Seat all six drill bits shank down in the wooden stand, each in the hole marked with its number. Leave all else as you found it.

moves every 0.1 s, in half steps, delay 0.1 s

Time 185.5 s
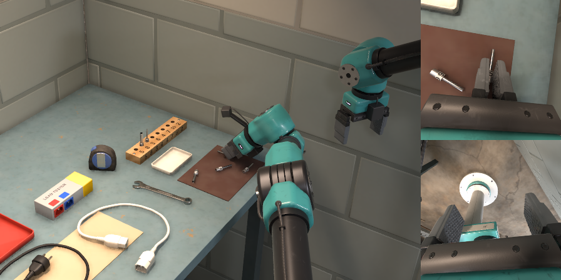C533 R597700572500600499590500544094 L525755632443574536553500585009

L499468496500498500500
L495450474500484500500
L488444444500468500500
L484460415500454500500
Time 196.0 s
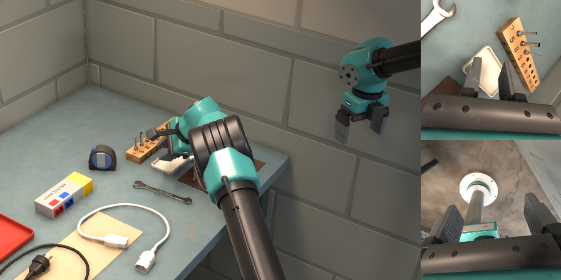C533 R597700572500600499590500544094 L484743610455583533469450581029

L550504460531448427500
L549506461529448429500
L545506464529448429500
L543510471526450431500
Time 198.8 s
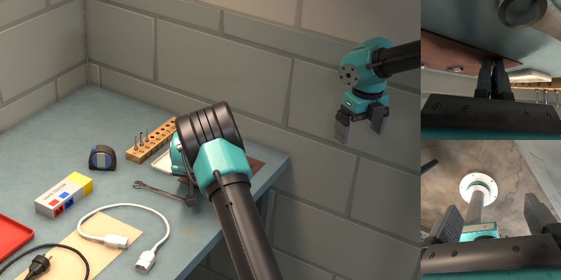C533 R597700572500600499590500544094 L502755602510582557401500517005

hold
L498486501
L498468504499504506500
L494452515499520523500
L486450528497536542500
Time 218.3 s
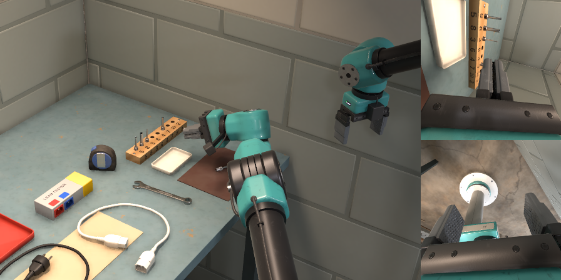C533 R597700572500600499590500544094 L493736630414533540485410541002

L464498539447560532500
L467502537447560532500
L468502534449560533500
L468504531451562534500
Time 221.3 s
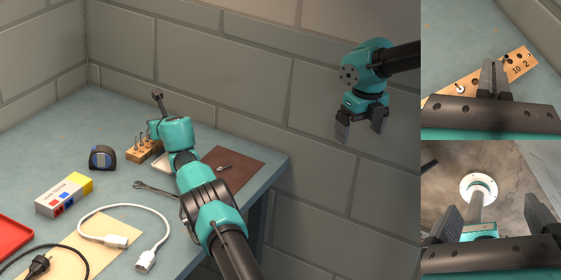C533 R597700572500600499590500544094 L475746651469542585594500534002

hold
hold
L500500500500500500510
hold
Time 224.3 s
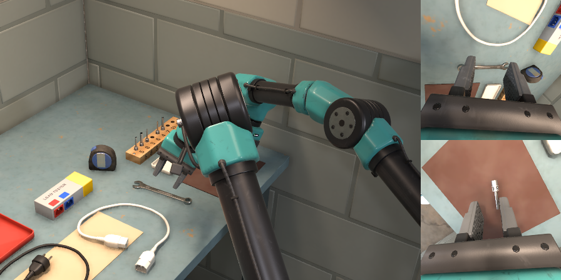C533 R526749615464591477446500584028 L486728558466594500408467521045

L510486406511428464500
L507486412509432466500
L506488428509442471500
L506490451506460478500
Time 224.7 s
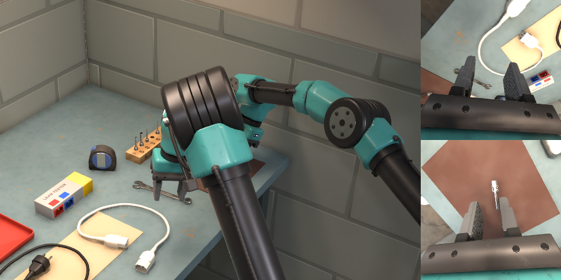C533 R526749615464591477446500584028 L488725538492600498405492470045

L504494472503476488500
L502498489
hold
L501500502499500498500
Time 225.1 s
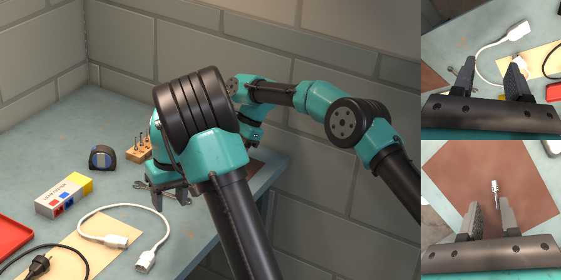C533 R526749615464591477446500584028 L489724533499600500410500456045

hold
L500500500
R497504502
R494516505500502500500
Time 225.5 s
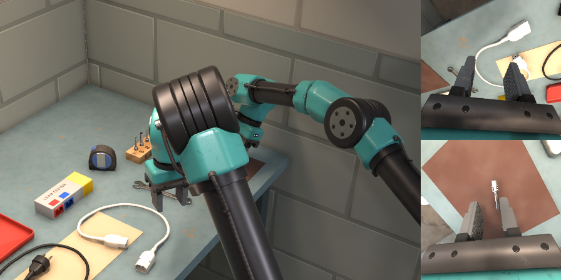C533 R526749615464591477446500584028 L489724533500600500410500456045

R491526504
R492528506500502500500
R494524505
R497520502
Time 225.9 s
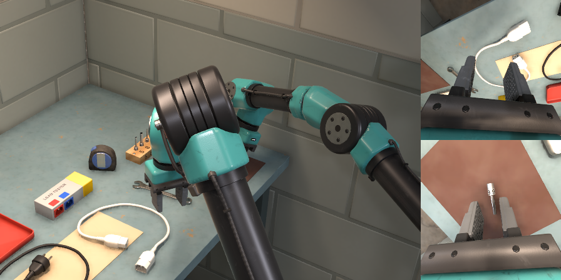C533 R524754616464591478447500585028 L489724533500600500410500456045

R497510500
R498506501
hold
R500502500500500500472
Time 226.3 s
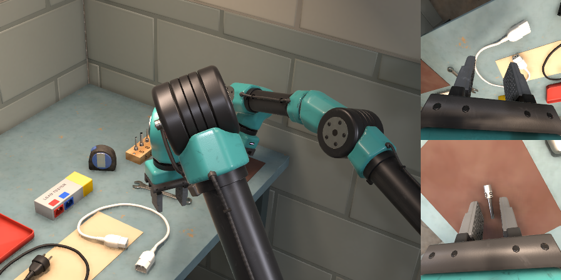C533 R523757617464591478447500585028 L489724533500600500410500456045

hold
hold
hold
hold
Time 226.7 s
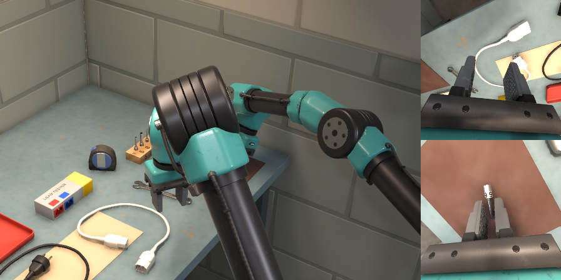C533 R523757617464591478447500585006 L489724533500600500410500456045

hold
hold
hold
R500486500
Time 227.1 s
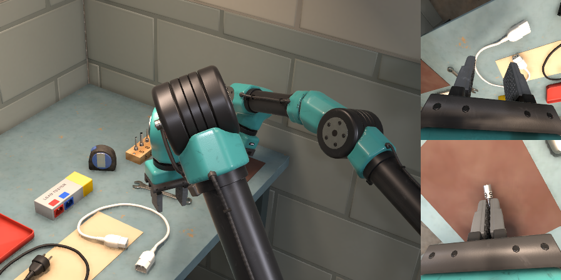C533 R523757617464591478447500585004 L489724533500600500410500456045

R497468502504500499500
R479448516520492497500
R460438527539480496500
R442444536557472493500
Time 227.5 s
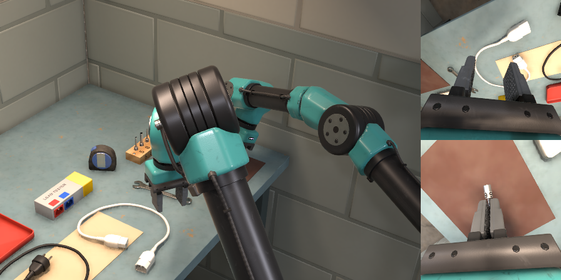C533 R520749619466593486443492582004 L489724533500600500410500456045

R434460542569468489500
R428474544574466485500
R429482542574464482500
R431490538568462482500
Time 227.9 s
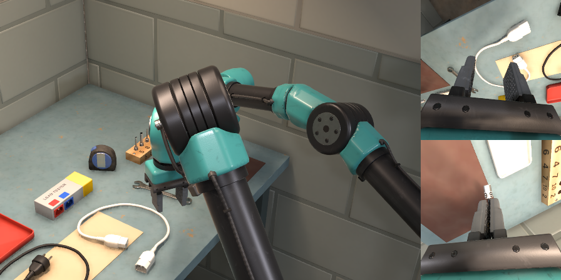C533 R507741627473593524424464554004 L489724533500600500410500456045

R432492536567458483500
R437494532562456483500
R441496529558454481500
R441498524556452481500
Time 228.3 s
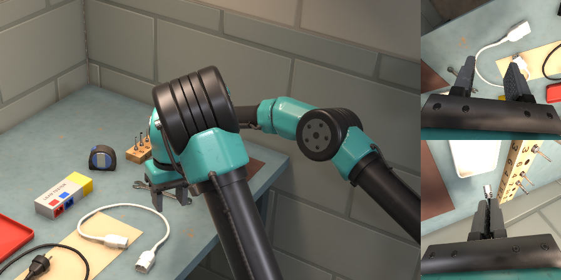C533 R493739635472577557409460509004 L489724533500600500410500456045

R442498523552448483500
R444498522551442482500
R444500519550438483500
R449502518546440485500
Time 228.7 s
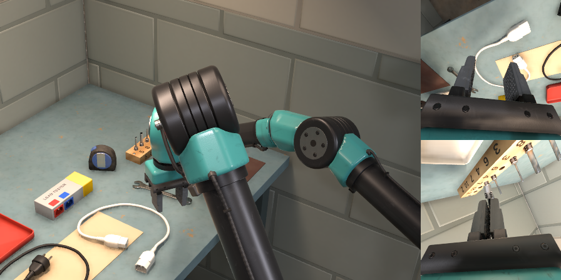C533 R481738639456557569411479460004 L489724533500600500410500456045

R452512519543444488500
R460518520532460493500
R473520520518482501500
R484514515509494506500
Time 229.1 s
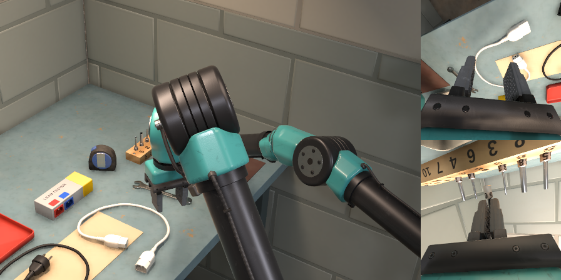C533 R472740643436542565429500430004 L489724533500600500410500456045

hold
R500502503
hold
hold
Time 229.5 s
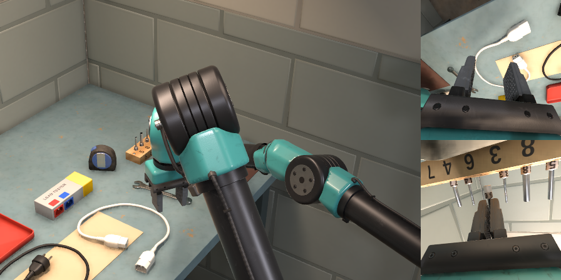C533 R471742644435539565430500429004 L489724533500600500410500456045

hold
R500502503502500503500
R500510503
R503516500502502503500
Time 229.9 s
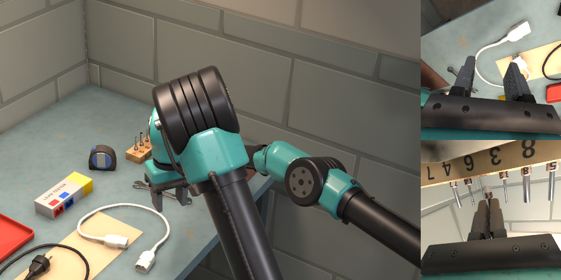C533 R470742645434538565430500429004 L489724533500600500410500456045

R503514500
R503512500
R500510500
R499508498
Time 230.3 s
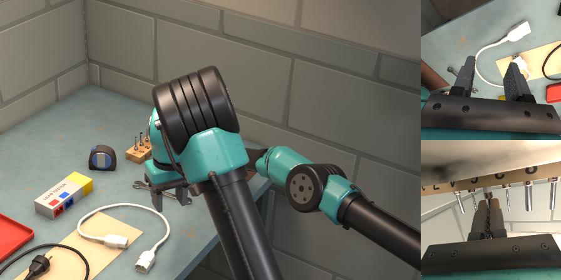C533 R471745645434537566429500430004 L489724533500600500410500456045

hold
hold
R502500499
R502496499
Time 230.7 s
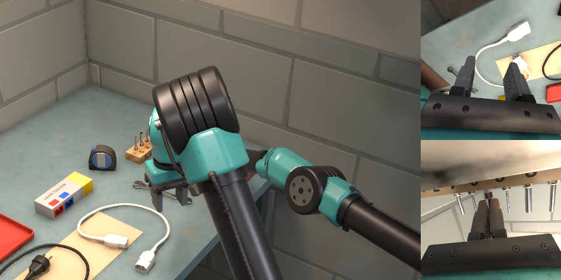C533 R471745645434536566429500430004 L489724533500600500410500456045

hold
R499498498
R499504498
R500506500
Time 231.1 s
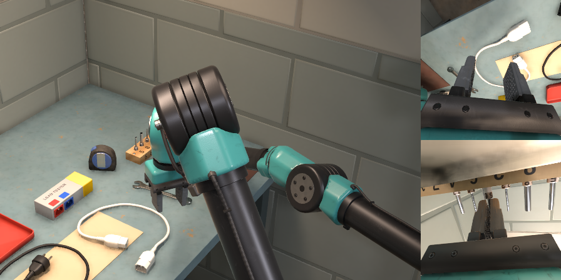C533 R471745645434536566429500430004 L489724533500600500410500456045

hold
hold
R500500500
R500498500
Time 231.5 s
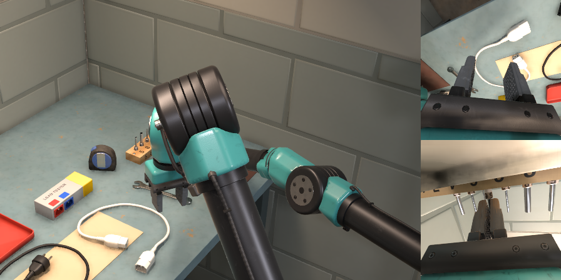C533 R471745645434536566429500430004 L489724533500600500410500456045

R499500498
R500502500
R500504500
hold
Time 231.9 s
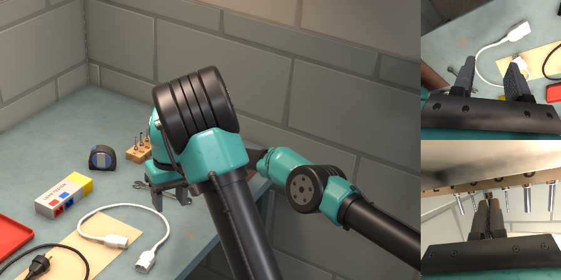C533 R471745645434536566429500430004 L489724533500600500410500456045

hold
R500500500
R500496500
hold
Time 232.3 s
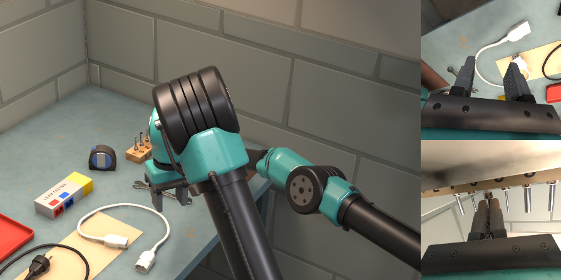C533 R471745645434537566429499430004 L489724533500600500410500456045

R502498499
R502504499
R503506500
hold
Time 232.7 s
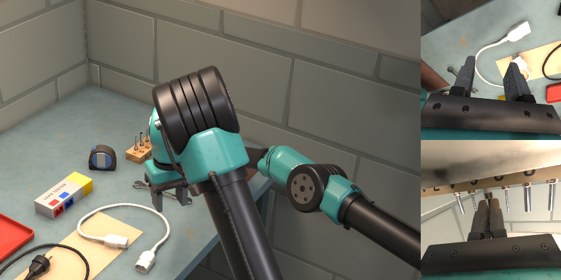C533 R471745645434537566429500430004 L489724533500600500410500456045

hold
hold
R500502500
R500506500
R500510500
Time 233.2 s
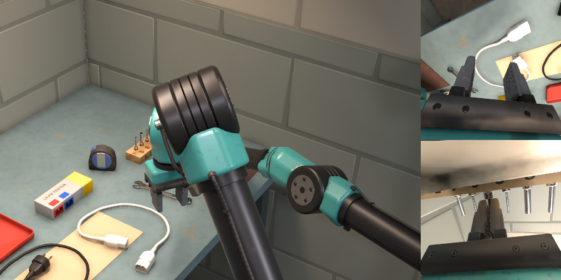C533 R471746645434537566429500430004 L489724533500600500410500456045

R500508500
R500506500
hold
hold
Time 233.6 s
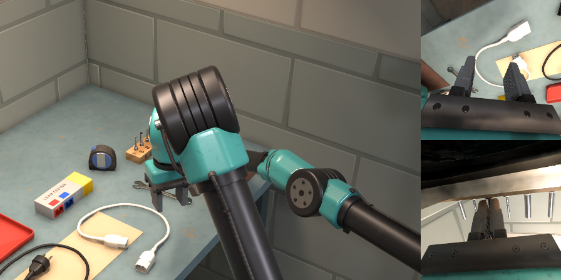C533 R471747645434536566429500430004 L489724533500600500410500456045

hold
R500500500500500500510
R500500500499500498508
hold
R498498501500500500500
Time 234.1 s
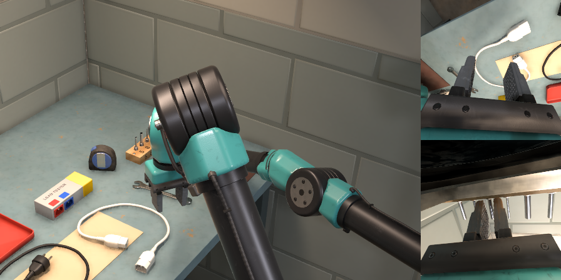C533 R471747644434537566429500429012 L489724533500600500410500456045

hold
R500500500
hold
R500500500
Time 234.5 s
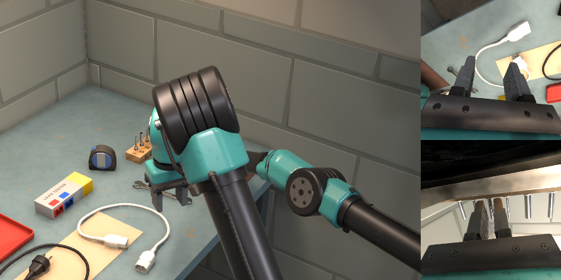C533 R471747645434537566429500430012 L489724533500600500410500456045

hold
R502498499499500498500
R506496495496502495500
R514490489498506494500
R520488480500506493500
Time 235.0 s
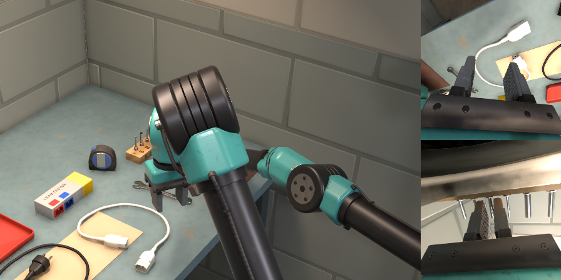C533 R472747644436539566428500430012 L489724533500600500410500456045

R525484477499506496500
R524482475499506496538
R531470467501508494500
R541450457502510496500
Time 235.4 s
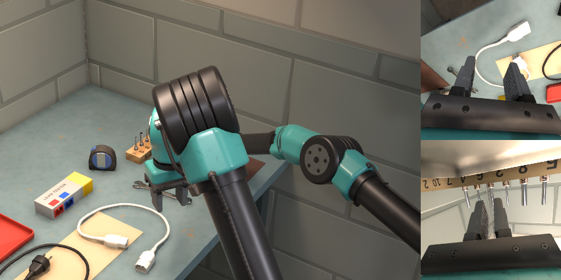C533 R477743639441541570425503434019 L489724533500600500410500456045

R547434453
R544436455496496498500
R534448465493492498500
R523462478493492498500
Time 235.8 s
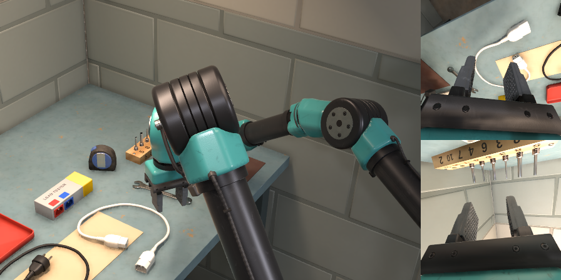C533 R486730629443542570424504435050 L489724533500600500410500456045

R512482489
hold
R499502498
hold
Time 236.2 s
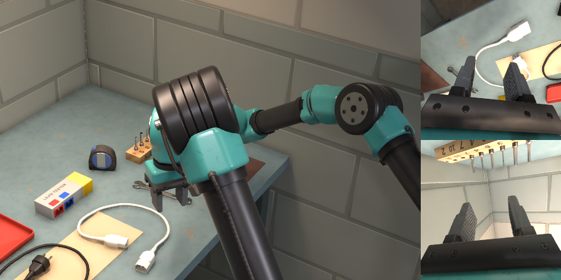C533 R489726627441544568426503433050 L489724533500600500410500456045

hold
hold
hold
hold
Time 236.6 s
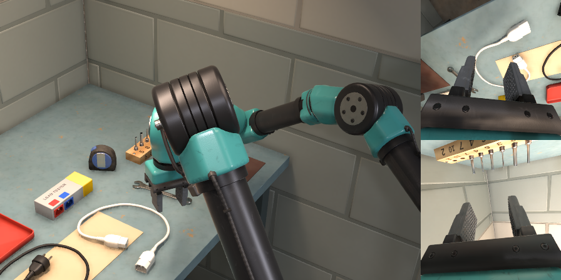C533 R488726627441544568426503433050 L489724533500600500410500456045

hold
hold
hold
hold
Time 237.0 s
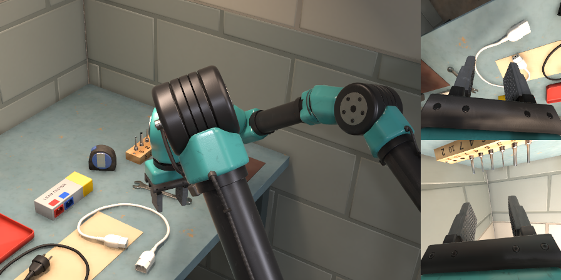C533 R488726627441544568426503433050 L489724533500600500410500456045

done
